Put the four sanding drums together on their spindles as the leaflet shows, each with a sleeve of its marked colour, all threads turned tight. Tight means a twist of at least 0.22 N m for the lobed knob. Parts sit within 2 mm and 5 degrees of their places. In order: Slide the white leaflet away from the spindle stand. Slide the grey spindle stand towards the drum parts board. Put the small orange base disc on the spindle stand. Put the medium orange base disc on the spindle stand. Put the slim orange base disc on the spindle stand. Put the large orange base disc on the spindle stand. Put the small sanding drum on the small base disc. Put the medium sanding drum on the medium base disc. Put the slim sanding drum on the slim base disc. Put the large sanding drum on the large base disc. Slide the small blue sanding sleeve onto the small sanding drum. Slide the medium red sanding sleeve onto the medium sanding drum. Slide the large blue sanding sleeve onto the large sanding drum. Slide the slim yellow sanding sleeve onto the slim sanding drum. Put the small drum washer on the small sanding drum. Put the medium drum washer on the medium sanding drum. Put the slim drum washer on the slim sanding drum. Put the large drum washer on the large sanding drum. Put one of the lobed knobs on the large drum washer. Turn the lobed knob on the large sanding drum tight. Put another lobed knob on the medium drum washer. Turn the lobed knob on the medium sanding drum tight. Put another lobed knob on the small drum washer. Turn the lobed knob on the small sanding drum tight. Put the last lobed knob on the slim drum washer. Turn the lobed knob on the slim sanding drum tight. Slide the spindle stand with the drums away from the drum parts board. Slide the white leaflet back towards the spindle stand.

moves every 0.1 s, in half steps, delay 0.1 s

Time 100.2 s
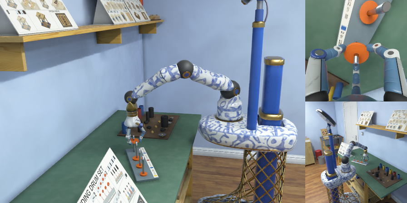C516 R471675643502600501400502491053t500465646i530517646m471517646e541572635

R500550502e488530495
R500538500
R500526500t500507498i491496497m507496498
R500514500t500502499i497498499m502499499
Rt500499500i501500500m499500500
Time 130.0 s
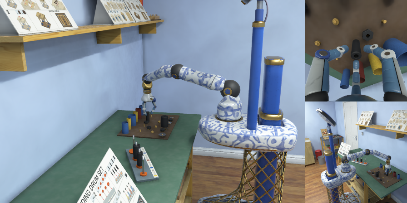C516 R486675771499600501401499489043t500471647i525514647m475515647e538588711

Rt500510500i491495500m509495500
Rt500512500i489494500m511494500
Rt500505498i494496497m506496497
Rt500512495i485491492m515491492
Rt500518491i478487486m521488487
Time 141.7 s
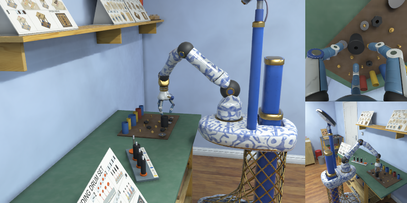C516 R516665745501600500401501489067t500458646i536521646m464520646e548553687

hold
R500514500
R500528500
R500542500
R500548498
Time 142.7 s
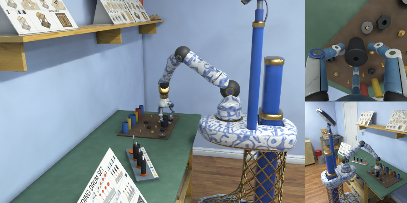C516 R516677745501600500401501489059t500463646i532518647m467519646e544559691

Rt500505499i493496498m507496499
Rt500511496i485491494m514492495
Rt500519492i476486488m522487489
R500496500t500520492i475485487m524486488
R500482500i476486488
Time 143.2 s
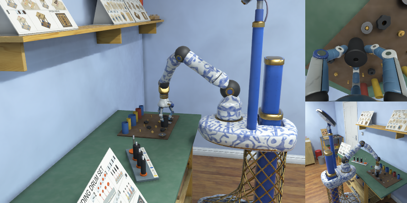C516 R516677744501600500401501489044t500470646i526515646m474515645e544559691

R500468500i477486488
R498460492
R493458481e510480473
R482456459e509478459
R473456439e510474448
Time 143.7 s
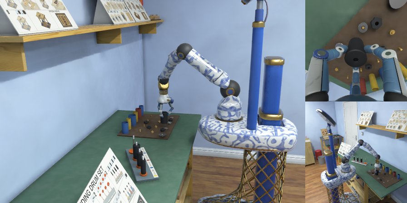C516 R515668742501600500401501489043t500470645i525515645m475514645e546554687

R465456422e512474441
R460458413e514478439
R459464407e514482439
R458466405e513484443
R458468405e513488445
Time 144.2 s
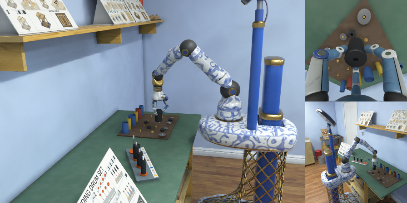C516 R506658722501600501401501489043t500470645i525515645m475514645e550548672

R458468405e512492450
R458472405e511496452
R458474405e508498455
R456474404i478485488m523488488e506502455
R456476404e504506458
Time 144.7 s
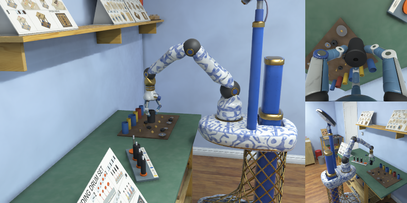C516 R495651697501600501401501489043t500470645i525515645m475514645e553546658

R458478403e503510460
R458480403e499514461
R458482403e497518462
R456484404
R456486402
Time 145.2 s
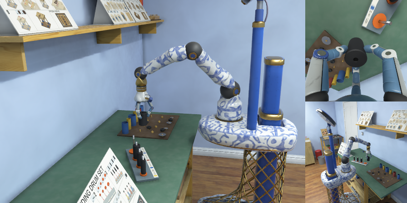C516 R482645668501600501401501489043t500470646i526514645m475514645e553549646

R458490403
R463496414
R468504429
R478512450
R487514470
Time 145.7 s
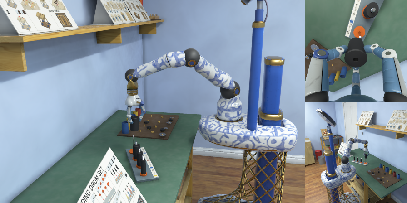C516 R472644646501600501401501489043t500470646i526514645m475514645e549557639

R495510487
hold
hold
hold
R500506500
R500516498498500499500m522487489
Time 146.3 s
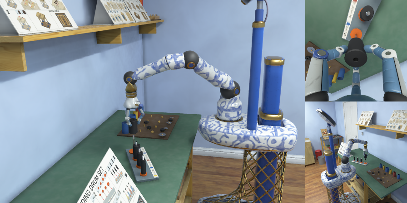C516 R470646643501600501401501489043t500470646i526514645m475514645e548559637

R500518498
R500514500
R500512502
R500512502e496508491
R500514500e496510491
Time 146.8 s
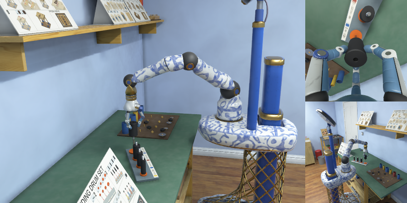C516 R470651643501600500401501489043t500470646i526514645m475514645e546561637

R502520500
R502532500
R500544500
R500554500
R500558500
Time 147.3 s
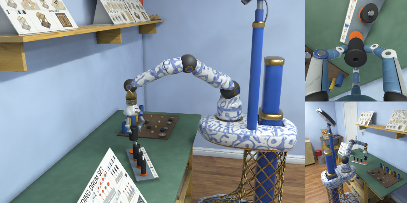C516 R471657643502600500401502489043t500470646i526514645m475514645e545564636

R500558500
R500552500
R500538500
R502524500500500500500t500515495i483489492m517490493
R502512500t500505498i494496498m506497498
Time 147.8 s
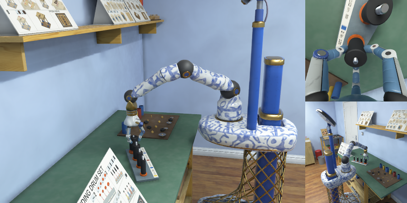C516 R470673643502600500401502489043t500470646i526514645m475514645e541571635

R500504500t500499500i501500500m499500500
Rt500499500i501500500m499501500
Rt500499500i501501500m499501500
Rt500498500i501501500m499501500
Rt500494500i505503500m495503500
Rt500493500i506504500m494504500
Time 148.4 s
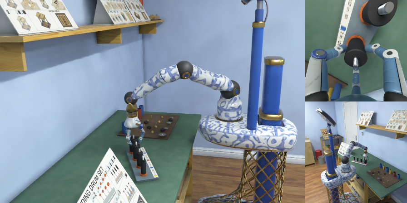C516 R471674643502600500401502489049t500467646i528516646m473516645e541572635

Rt500495501m494503501
hold
R500488500m498501501
R500474500i501501501
R501460504
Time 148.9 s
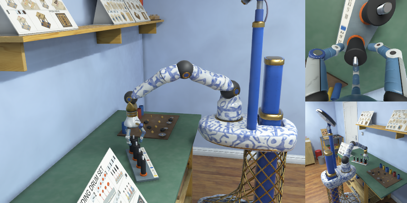C516 R471673643502600500401502489063t500460647i534519646m466519646e541571635

R500452508t500499500m499501500
R500448527i501501500m498501500e512474507
R502452549500502502500
R501458574501504504500m499501500
R502466594499508504500
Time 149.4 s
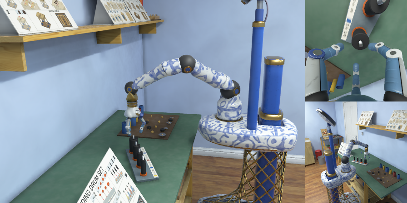C516 R471661649501600500401501490066t500459647i535521647m464520647e544564638

R501474605499512506500
R501478607500514508500
R503482606500516510500e501482539
R503486606501518512500
R503488606503520514500
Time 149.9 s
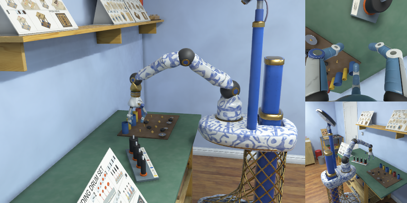C516 R471654675494600499400494500067t500459647i536521647m464521647e544557649

R503490606503520514500
R501492607503520514500
R501492607503520514500
R503494606503522514500e495500540
R503496606503522514500e493504539
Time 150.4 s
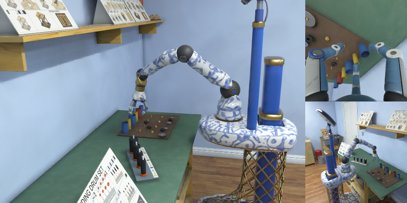C516 R471652704482598504403482518067t500459647i536521647m464521647e544554661

R503498606505520513500e492506543
R501498607506520515500e492506545
R503498606506520515500
R503500606507520513500
R501502607507520513500
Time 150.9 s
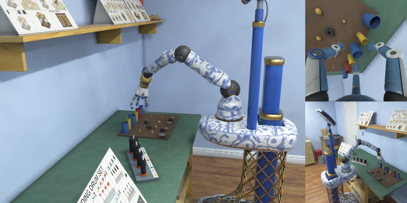C516 R472651735471595513413468537067t500459647i536521647m464521647e542556673

R501502605507520513500
R503504604507522513500
R503504604509522512500
R501506605509520512500e491534547
R501506605509520512500e491540547
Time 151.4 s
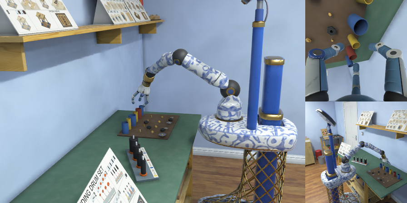C516 R472652764465590525425457550067t500459647i536521647m464521647e540562687

R501508605509518512500e492544551
R499510607509516510500
R501512605508514508500
R500514603506512507500
R500516595506508507500
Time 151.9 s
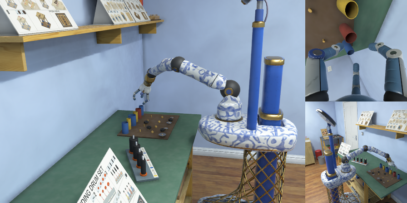C516 R473655792463585536437448557067t500459647i536521647m464521647e538575702

R499520582
R498522560503502503500
R499522537
R498514519
hold
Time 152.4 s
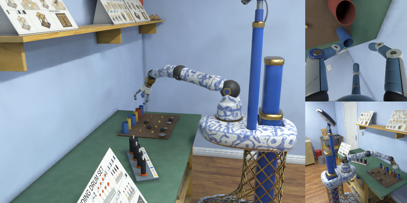C516 R473661809462584539440445558067t500459647i536521647m464521647e542591718

hold
hold
hold
R500514500
R500530500
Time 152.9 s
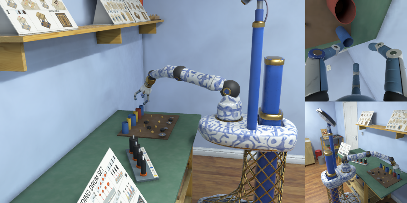C516 R473661810462583539440445558067t500459647i536521647m464521647e542592719

R500544500
R500550500
R500554502
R500552502
R502542500
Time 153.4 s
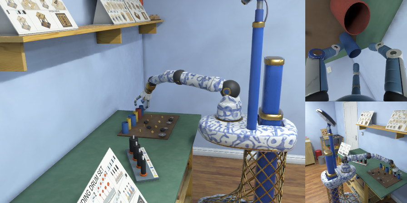C516 R473674810462584539440445558067t500459647i536521647m464521647e542599721

R500528498t500503500i498498500m502499500
R500514500t500509500i493495500m507496500
Rt500513500i489494500m510494500
Rt500513500i489494500m510494500
R500500500500498500500t500512500i489494500m510494500
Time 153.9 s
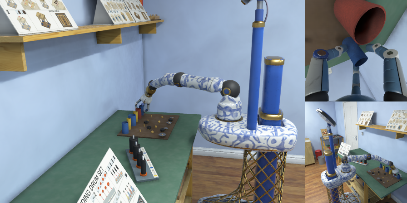C516 R473679810462583539440445558048t500470647i528516647m472517647e543603722

Rt500506500i495497500m509495500
Rt500501499i498499499m501499499
Rt500505497i492495496m507496496
Rt500511495i486492493m512493494
Rt500514495i483491492m517491493
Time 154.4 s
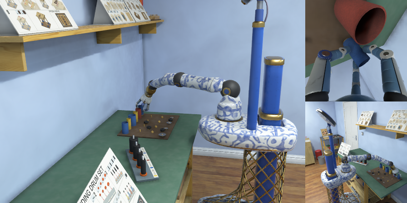C516 R473680810461584539439445557036t500476646i523513647m476513646e543603722

Rm516492493
Rt500511495e505494505
Re511488512
Re514488515
Re513490513
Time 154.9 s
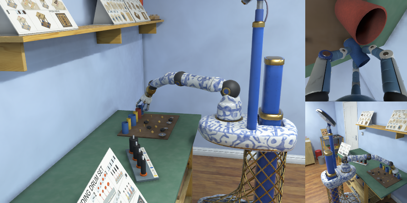C516 R473680810461584539439445558032t500478646i522512646m477512646e544602723

hold
hold
hold
R500482500
R498466500
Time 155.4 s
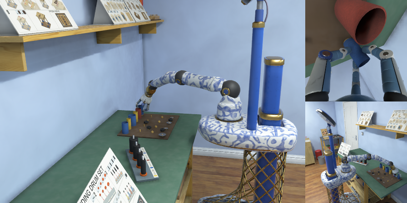C516 R473679810461584539439445558032t500478645i522512646m477512646e545601725

R498452500t500510496i484493493m517493493
R500444498t500507498i483494493m517494493
R502436483
R502434467i483495493
R502436442m518495493
